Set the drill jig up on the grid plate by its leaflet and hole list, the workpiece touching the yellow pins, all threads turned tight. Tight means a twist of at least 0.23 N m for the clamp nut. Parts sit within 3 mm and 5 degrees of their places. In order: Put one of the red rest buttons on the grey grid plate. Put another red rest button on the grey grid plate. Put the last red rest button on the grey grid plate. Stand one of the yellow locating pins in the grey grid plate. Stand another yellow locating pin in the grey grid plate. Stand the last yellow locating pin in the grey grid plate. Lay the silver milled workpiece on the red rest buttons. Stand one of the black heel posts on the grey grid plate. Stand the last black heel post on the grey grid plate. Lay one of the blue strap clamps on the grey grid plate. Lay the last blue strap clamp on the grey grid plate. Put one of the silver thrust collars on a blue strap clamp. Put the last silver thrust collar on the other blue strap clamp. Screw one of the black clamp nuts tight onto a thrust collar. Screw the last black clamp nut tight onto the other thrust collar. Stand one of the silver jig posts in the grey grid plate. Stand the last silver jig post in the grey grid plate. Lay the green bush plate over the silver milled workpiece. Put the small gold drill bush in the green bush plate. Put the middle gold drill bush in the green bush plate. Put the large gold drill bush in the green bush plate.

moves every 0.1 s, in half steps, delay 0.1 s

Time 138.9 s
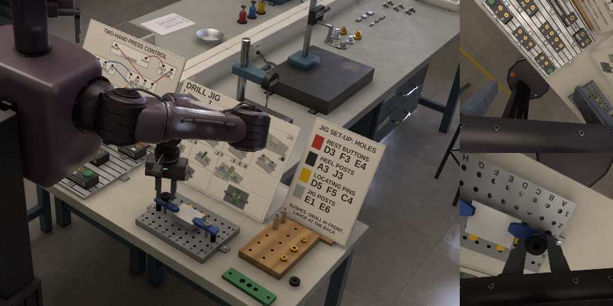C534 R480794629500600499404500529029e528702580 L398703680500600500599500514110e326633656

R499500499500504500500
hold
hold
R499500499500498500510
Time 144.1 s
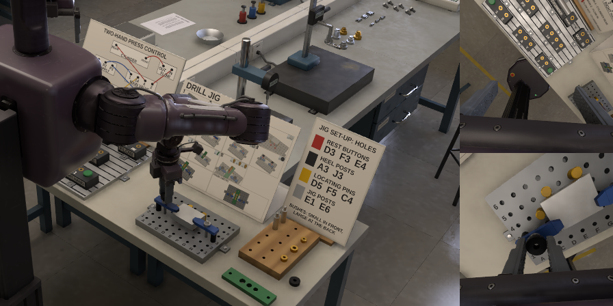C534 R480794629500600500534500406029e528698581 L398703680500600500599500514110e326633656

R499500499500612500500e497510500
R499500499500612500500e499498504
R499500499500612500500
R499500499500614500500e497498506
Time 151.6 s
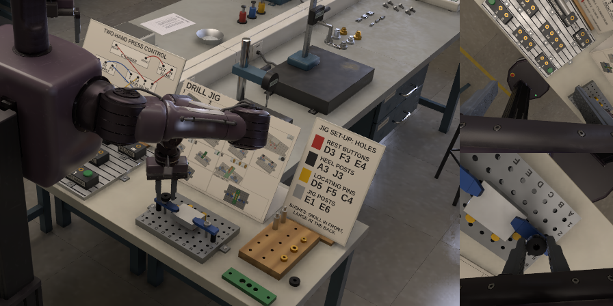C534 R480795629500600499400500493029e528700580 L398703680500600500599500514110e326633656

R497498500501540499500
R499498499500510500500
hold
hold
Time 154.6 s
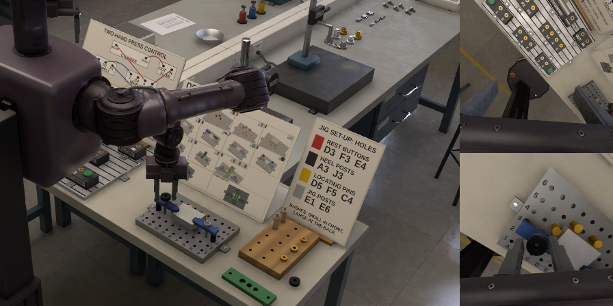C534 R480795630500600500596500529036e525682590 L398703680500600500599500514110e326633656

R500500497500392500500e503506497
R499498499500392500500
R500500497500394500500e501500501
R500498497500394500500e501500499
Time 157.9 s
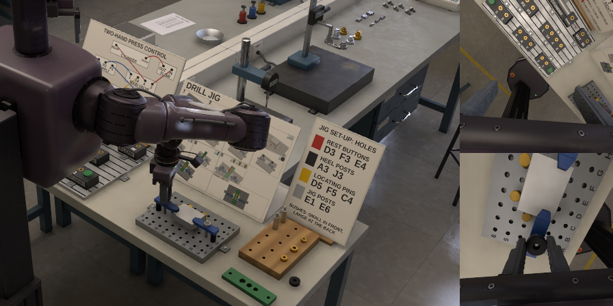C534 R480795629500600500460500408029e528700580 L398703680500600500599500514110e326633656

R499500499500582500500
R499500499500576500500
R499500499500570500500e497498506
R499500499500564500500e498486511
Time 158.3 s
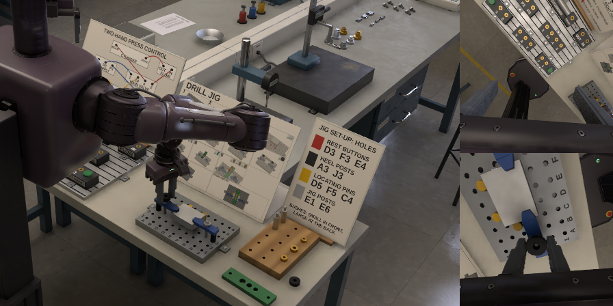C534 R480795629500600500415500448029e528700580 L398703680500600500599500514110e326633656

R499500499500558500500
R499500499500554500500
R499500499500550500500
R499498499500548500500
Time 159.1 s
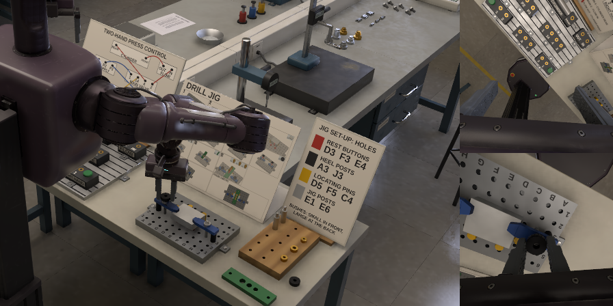C534 R480795630500600499401500515028e528702579 L398703680500600500599500514110e326633656

hold
R497500497500516500500
R497500497500530500500
R497498497500522500500
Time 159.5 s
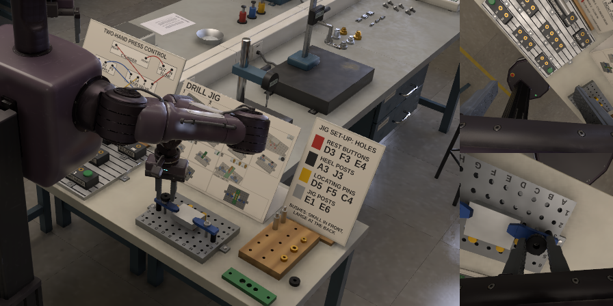C534 R480795630500600499402500520028e527702579 L398703680500600500599500514110e326633656

R497498497500510500500
hold
hold
R499498499500502500511
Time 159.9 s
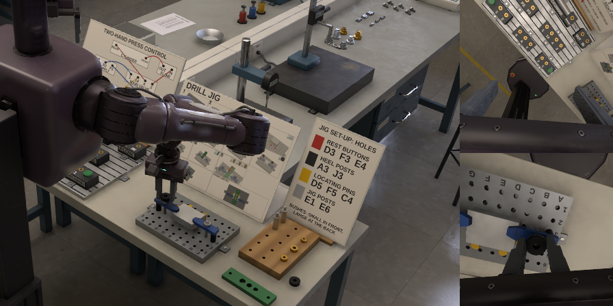C534 R480795629500600499404500528028e527703579 L398703680500600500599500514110e326633656

hold
hold
hold
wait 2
R500490497e502486507
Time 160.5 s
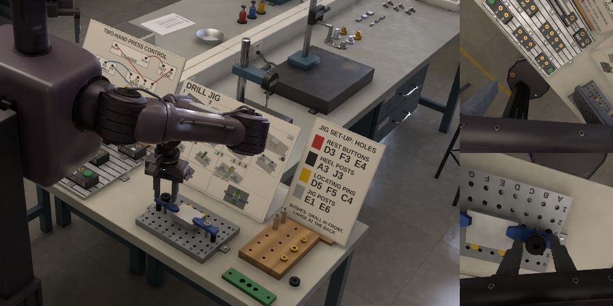C534 R480795630500600499404500529039e527703579 L398703680500600500599500514110e326633656

R500476497e506466511
R512466490500498500500e511454500
R533462476500494500500e519448474
R555474462500476500505e524458446
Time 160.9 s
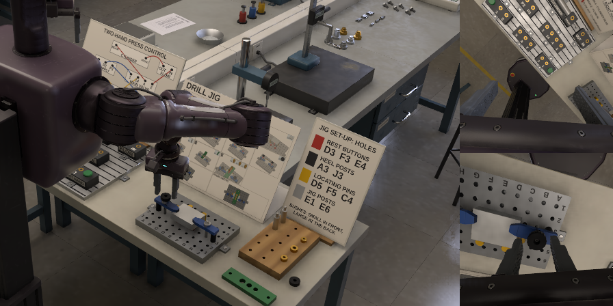C534 R481790629500600499404500529039e529696580 L398704680500600500599500514110e326633656

R575496450500452500500e523476423
R580510447500436500500e517482420
R575512450500428500500
R569512453500424500500
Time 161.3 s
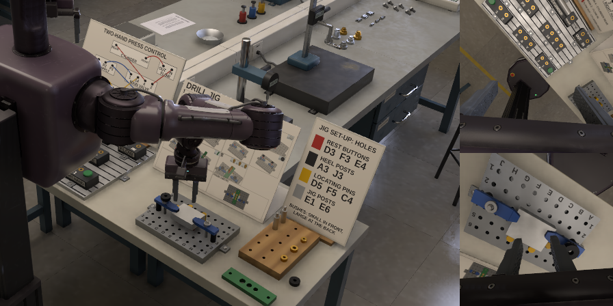C534 R496788619500600500400500497039e534689564 L398703680500600500599500514110e326633656

R567512456500424500500
R567510455500424500500
R569510455500426500500
R569510453499426499500
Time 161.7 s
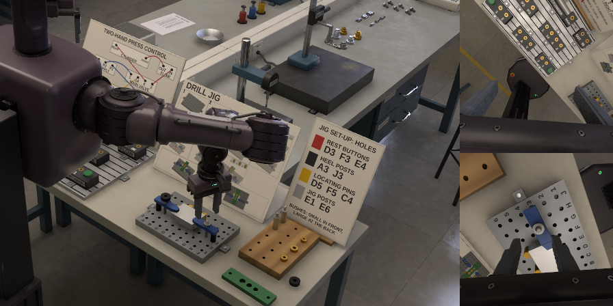C534 R513792608500600500423499437044e534687545 L398703680500600500599500514110e326633656

R568510454500424497500
R568510457500424500500
R567510456500424500500
R568510454500424500500
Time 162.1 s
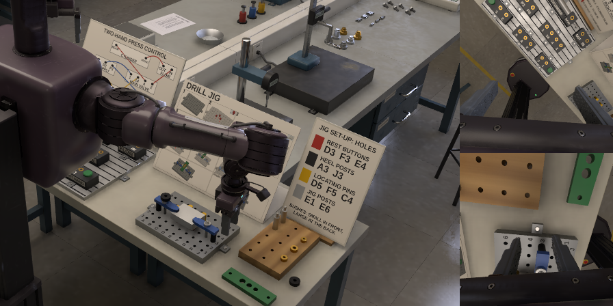C534 R529794598500600499470499405044e532686534 L398703680500600500599500514110e326633656

R568510454500424500500
R567510456500424500500
R567510456501426499500
R567510456501426499500
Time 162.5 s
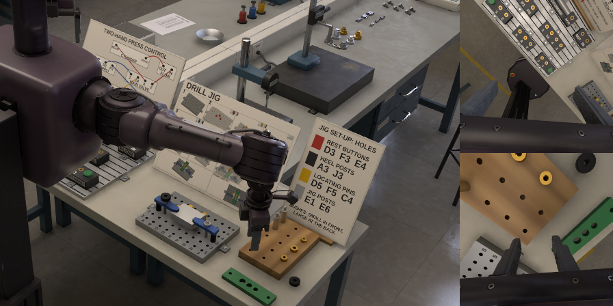C534 R545797588499600499527500404044e530686528 L398703680500600500599500514110e326633656

R568510454499424499500
R572510453499432499500
R578512450500444500500
R568516454500462500500
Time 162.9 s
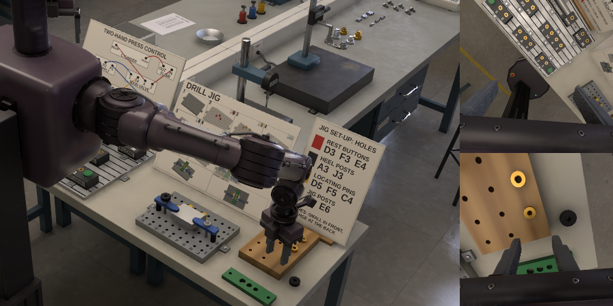C534 R559799579500600499569500427044e529686527 L398703680500600500599500514110e326633656

R544522470501482499500
R519518485
R503508494
hold
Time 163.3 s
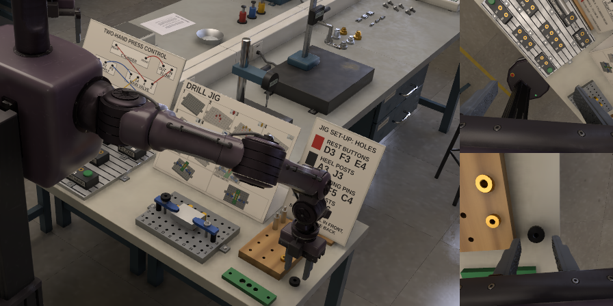C534 R570804572500600500580500441044e530687529 L398703680500600500599500514110e326633656

hold
hold
hold
hold
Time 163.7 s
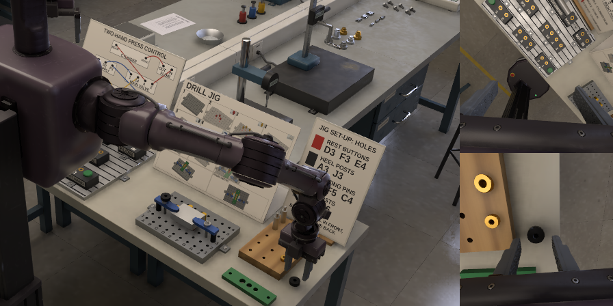C534 R570804572500600500580500440044e530687529 L398703680500600500599500514110e326633656

R496498502
hold
hold
hold
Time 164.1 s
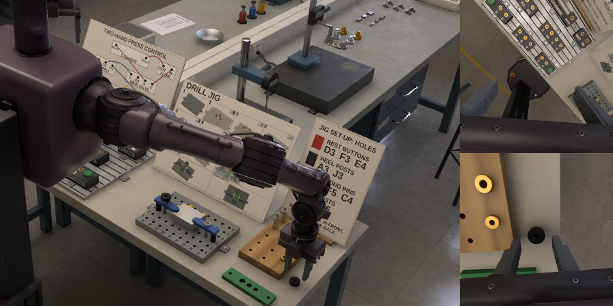C534 R570804572500600500580500440044e530687529 L398703680500600500599500514110e326633656

R497512500
R497528500
R497532500
R499528501
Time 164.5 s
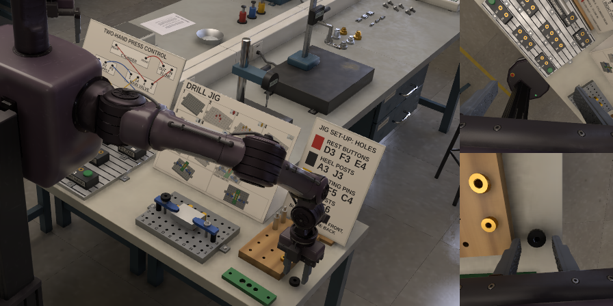C534 R569809572500600500580500440044e531689532 L398703680500600500599500514110e326633656

R497520500
R496510499
hold
hold
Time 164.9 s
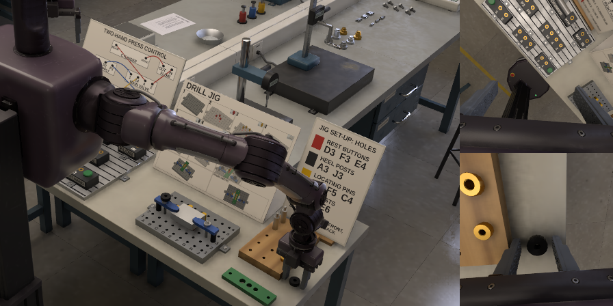C534 R570813572500600500580500440044e532690534 L398703680500600500599500514110e326633656

R496498499500500500475
hold
hold
hold
hold
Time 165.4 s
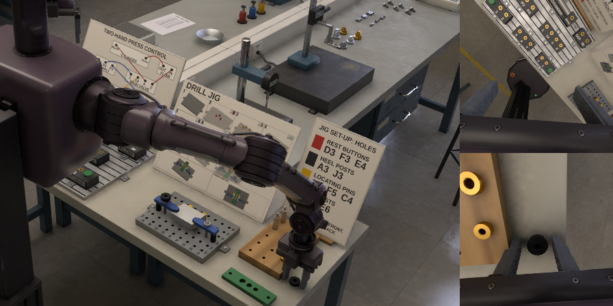C534 R569813572500600500580500440039e532690534 L398703680500600500599500514110e326633656

hold
hold
R499498499
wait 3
R497490500
R496478502
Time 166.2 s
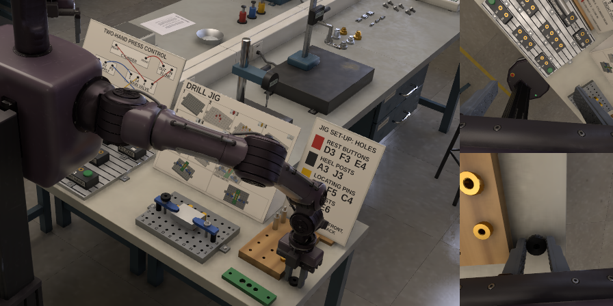C534 R569813572500600500580500440028e531690534 L398703680500600500599500514110e326633656

R489452506500498500500
R478432512500492500500
R453440524500468500500
R432458537500444500500
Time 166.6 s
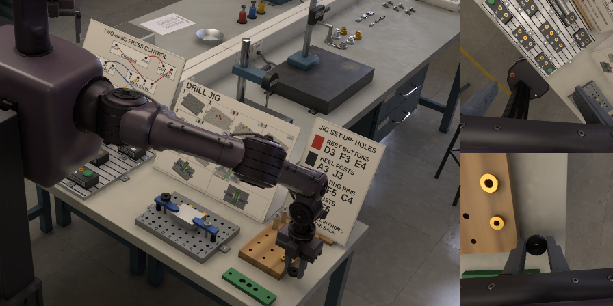C534 R566802574500600500584500445028e529686527 L398703680500600500599500514110e326633656

R426474540497432500500
R429482540499430501500
R432484540501428501500
R432484537500428500500
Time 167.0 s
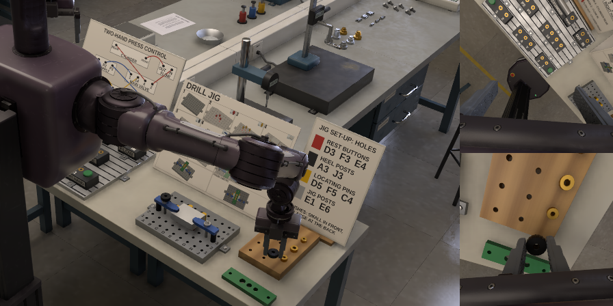C534 R550797584500600499600500495028e529686526 L398703680500600500599500514110e327633656

R430484536500428500500
R429482538500428500500
R430484539500428500500e512498534
R430484539499428501500e514494538
